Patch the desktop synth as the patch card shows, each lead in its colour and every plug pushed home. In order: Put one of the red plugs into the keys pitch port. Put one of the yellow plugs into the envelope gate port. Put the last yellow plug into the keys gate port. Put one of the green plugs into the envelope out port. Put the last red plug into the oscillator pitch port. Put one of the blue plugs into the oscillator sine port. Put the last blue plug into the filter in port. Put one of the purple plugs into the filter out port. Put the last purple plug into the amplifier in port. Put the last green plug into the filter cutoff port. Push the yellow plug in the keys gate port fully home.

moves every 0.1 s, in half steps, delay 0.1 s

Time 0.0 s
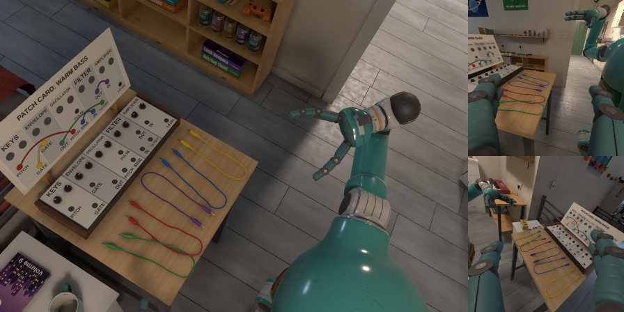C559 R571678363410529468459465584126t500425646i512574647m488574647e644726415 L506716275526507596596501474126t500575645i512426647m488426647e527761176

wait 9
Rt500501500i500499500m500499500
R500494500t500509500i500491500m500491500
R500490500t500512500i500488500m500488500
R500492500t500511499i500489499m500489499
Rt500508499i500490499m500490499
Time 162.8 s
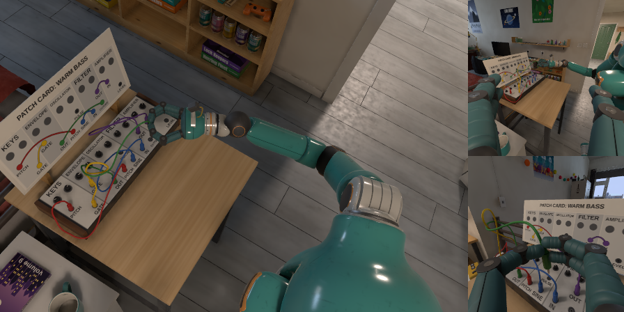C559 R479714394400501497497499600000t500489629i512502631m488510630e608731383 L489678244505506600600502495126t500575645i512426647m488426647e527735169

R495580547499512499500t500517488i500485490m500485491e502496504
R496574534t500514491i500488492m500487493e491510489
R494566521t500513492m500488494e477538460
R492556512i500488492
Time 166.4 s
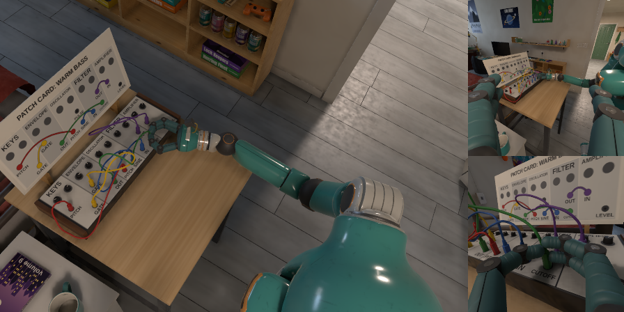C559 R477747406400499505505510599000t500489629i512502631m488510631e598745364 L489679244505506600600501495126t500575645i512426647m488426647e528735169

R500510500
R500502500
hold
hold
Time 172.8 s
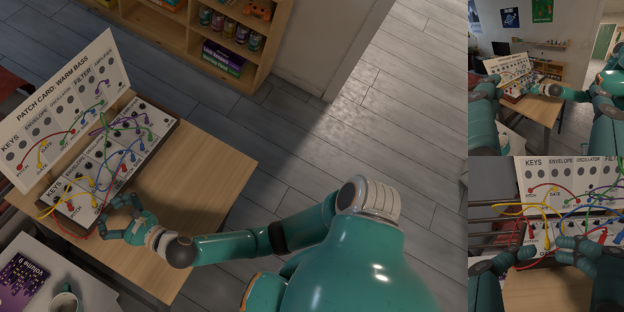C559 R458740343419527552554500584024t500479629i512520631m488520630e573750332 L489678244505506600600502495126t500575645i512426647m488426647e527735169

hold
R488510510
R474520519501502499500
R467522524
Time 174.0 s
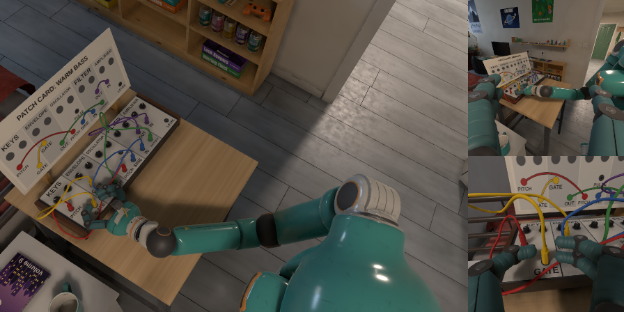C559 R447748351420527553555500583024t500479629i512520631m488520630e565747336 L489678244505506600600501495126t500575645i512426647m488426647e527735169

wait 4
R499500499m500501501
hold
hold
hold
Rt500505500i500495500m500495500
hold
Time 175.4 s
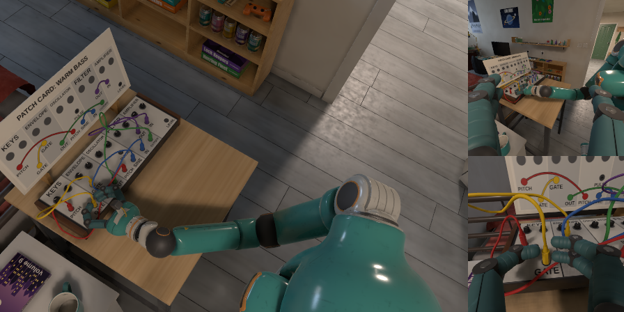C559 R447748351420528553555500583012t500484630i512514631m488514631e565747336 L489678244505506600600502495126t500575645i512426647m488426647e527735169

Rt500504500i500495500m500494499
Rt500504500i500495500m500494500
Rt500504500i500495500m500499500
Rt500499499i500495499
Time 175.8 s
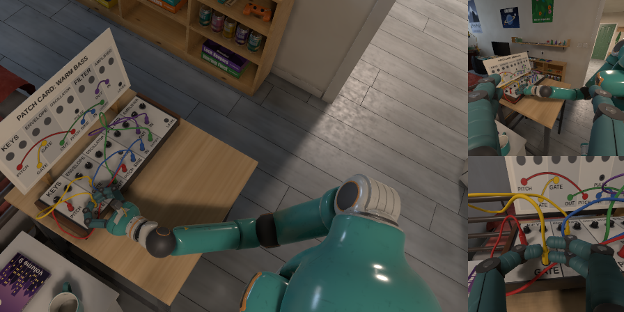C559 R447748351420527553555499583004t500487630i512508631m488510632e565747336 L489678244505506600600502495126t500575645i512426647m488426647e527735169

Rt500499499i500494499
Ri500494499
Rt500501499i500499499m500499499
Rt500509495i500495496m500493496
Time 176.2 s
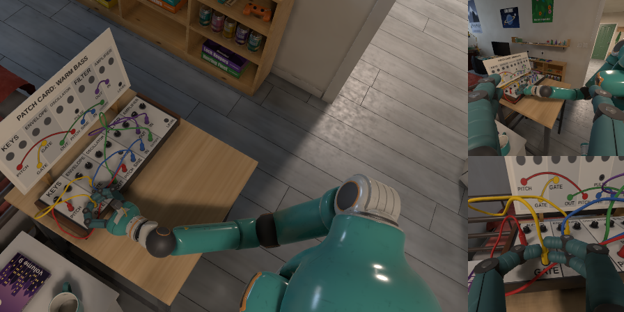C559 R447748352420528553555500583004t500486630i512504631m488510631e565747336 L489678244505506600600502495126t500575645i512426647m488426647e527735169

Rt500516490i500489492m500488493
Rt500520486i500485489m500484490
Ri500486490
Rt500520485i500486491m500483490
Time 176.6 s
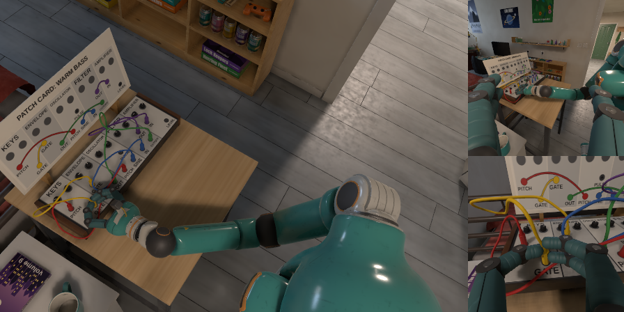C559 R447748351420528553555500583001t500488630i512502629m488510630e565747336 L489678244505506600600502495126t500575645i512426647m488426647e527735169

hold
hold
Rm500482490
hold
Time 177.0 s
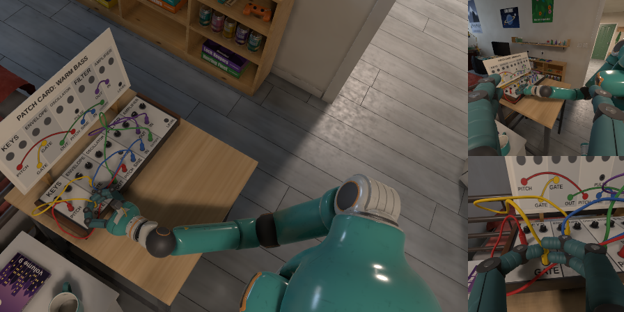C559 R447748351420528553555500583000t500489631i512502630m488510630e565747336 L489678244505506600600502495126t500575645i512426647m488426647e527735169

hold
R500506500
R501514499
R501522499
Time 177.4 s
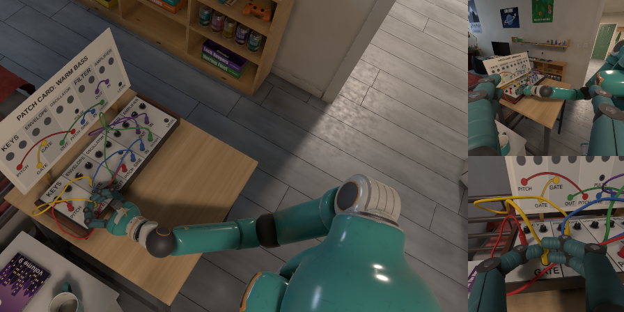C559 R447748351420527553555500583000t500488631i512502630m488509630e565747336 L489678244505506600600502495126t500575645i512426647m488426647e527735169

R503530497
R503534497
R503538497
hold
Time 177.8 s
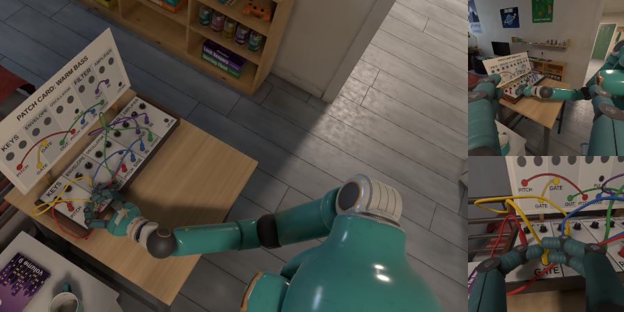C559 R447748351419525553555500584000t500489631i512502630m488510630e565747335 L490678244505506600600502495126t500575645i512426647m488426647e528735170

R503534497497500494500
R501520499
R500506500
R500502500
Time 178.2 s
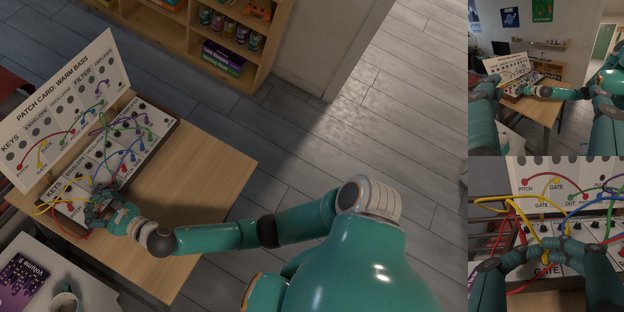C559 R447748351419527553555500584000t500489631i512502630m488510630e565747335 L489679244505507600600501495126t500575645i512426647m488426647e528735169

hold
hold
hold
Rm500482490
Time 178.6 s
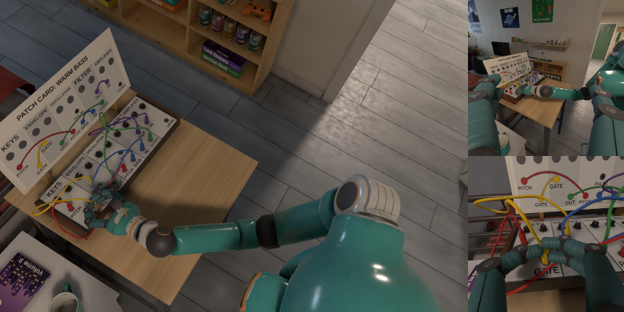C559 R447748351420528553555500584000t500489631i512502630m488509630e565747335 L489678244505506600600502495126t500575645i512426647m488426647e527735169

Rt500514489i500493494m500488493
Rt500503497i500506499m500499498
Rt500494500i500514501m500507500
Rt500492500i500515501m500508500
Rt500492500i500513501m500508501
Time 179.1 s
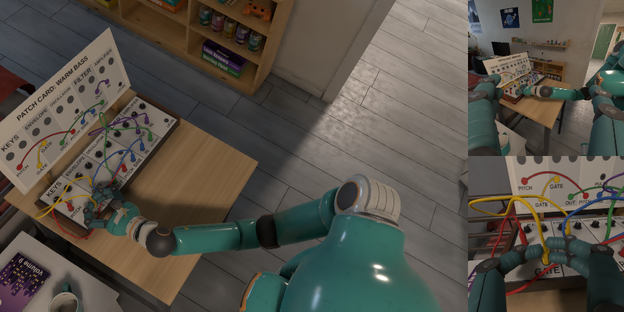C559 R446748351420528553555500584008t500486630i512510630m488512630e565747335 L489678244505506600600502495126t500575645i512426647m488426647e527735169

Rt500497499i500505500m500506501
Ri500501500m500505501
R500500500
R507498496i500499500
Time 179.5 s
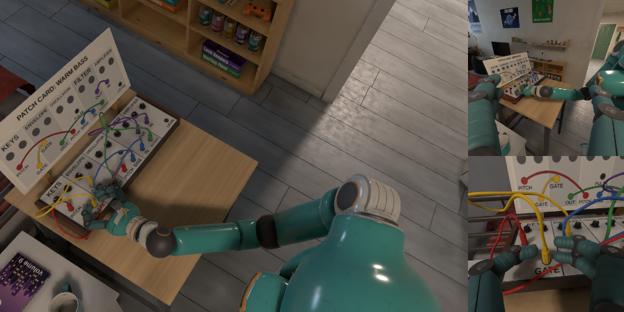C559 R447748351420528553555500584020t500481629i512518630m488518630e565747335 L489678244505506600600502495126t500575645i512426647m488426647e527735169

R518492489m500501501e511504502
R528488485
R535482480m500499500
R543476472m500497499
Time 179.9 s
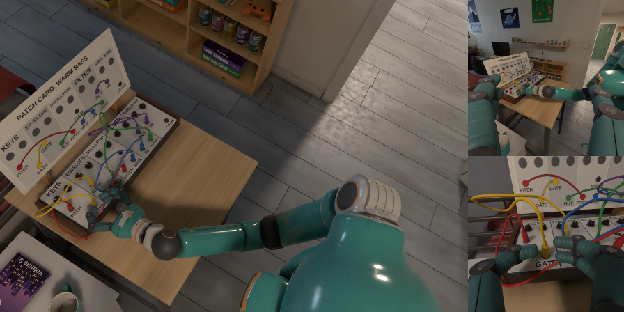C559 R451746349420528553555500584020t500481629i512517630m488520631e567748335 L489678244505506600600502495126t500575645i512426647m488426647e527735169

R550470467
R557462465496500496500m500498500e526510481
R564456461493500490500e519508477
R568448459489502482500e506502464
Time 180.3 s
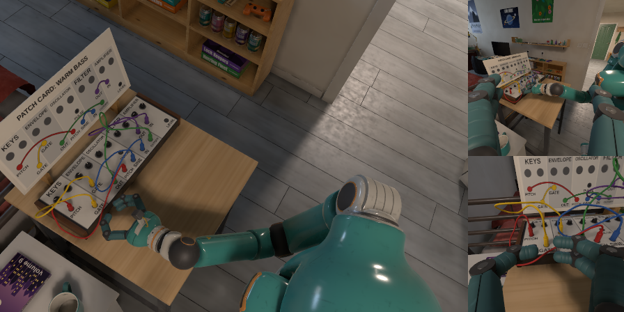C559 R462738341420530552555500584019t500481629i512517630m488517630e574750331 L489678244505506600600502495126t500575645i512426647m488426647e527735169

R568444456486502476500e490496452
R564444458485500475500e477490448
R558454464485500475500e468488449
R551462468485502475500e460482460
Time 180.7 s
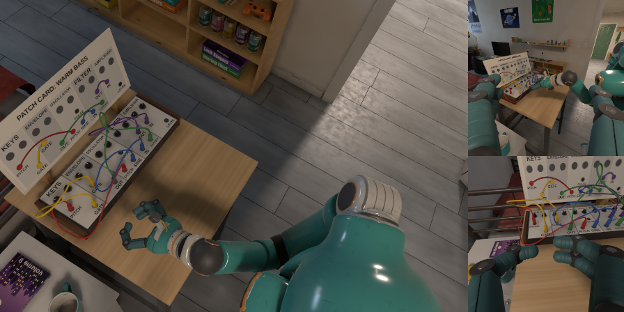C559 R477727332426548548554500584019t500481629i512517630m488517631e573750322 L489678244505506600600502495126t500575645i512426647m488426647e527735169

R543472472486502476500e457480473
R532490478488500481500e469486493
R522510485491500486500e490496499
R511508494
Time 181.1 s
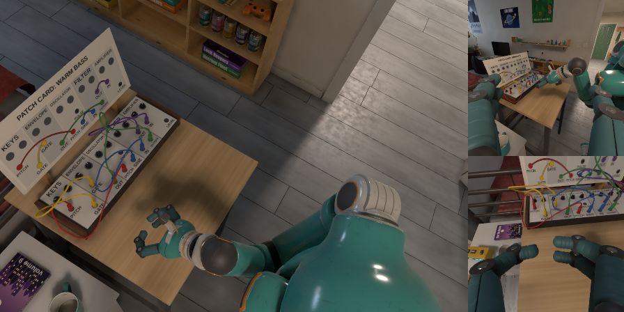C559 R485724326435563543555500584019t500481629i512517630m488517631e565747316 L489678244505506600600501495126t500575645i512426647m488426647e527735169

R504504498
hold
hold
hold
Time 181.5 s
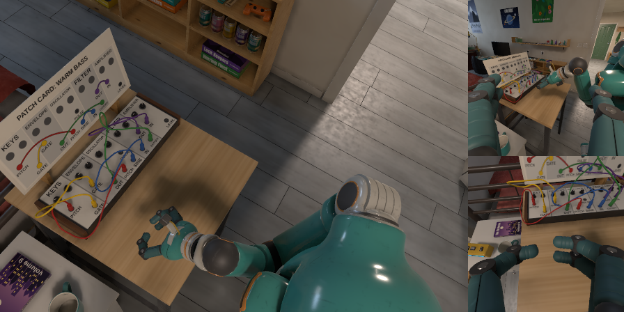C559 R486724325436564542555500584019t500481629i512517630m488517631e566747316 L489678244505506600600502495126t500575645i512426647m488426647e528735169

hold
hold
hold
hold
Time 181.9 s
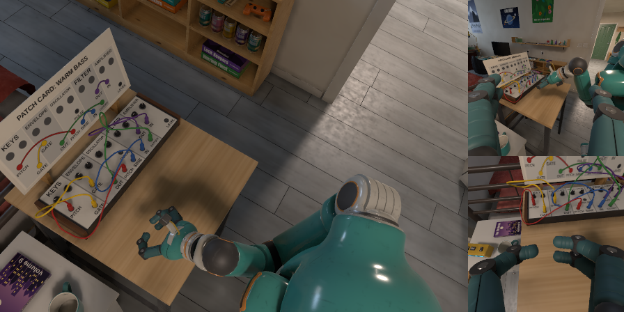C559 R486724326436564542555500584019t500481629i512517630m488517631e566747316 L489678244505506600600502495126t500575645i512426647m488426647e528735169

hold
hold
hold
hold
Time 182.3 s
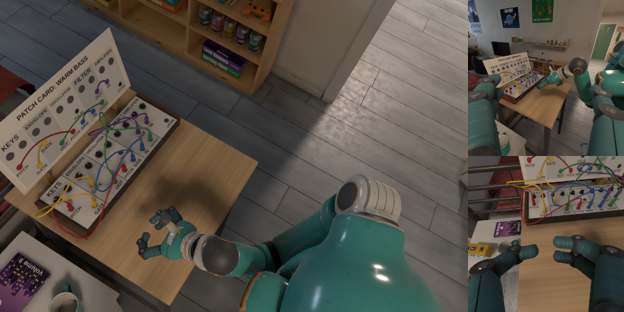C559 R486724326436564542555500584019t500481629i512517630m488517631e566747316 L489678244505506600600502495126t500575645i512426647m488426647e528735169

done
